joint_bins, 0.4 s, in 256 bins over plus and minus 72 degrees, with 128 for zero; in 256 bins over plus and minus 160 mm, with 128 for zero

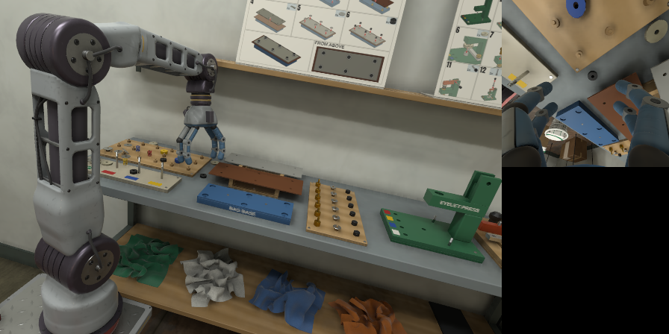R joints 16 -5 104 -11 86 21, 624 -144 62, -13 -16 -98, 81 -58 -1, 94, tips 18 -57 147, 18 53 147, -18 54 147, -18 -54 147. Torso joints 52. Base. Camera -172 -417 379, 92 14 -36, 21 -97 15

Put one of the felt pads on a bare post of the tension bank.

124 126 130 126 129 116 133 128 137 128 128 116 119 128 116 119 128 140 119 128 128 128 128
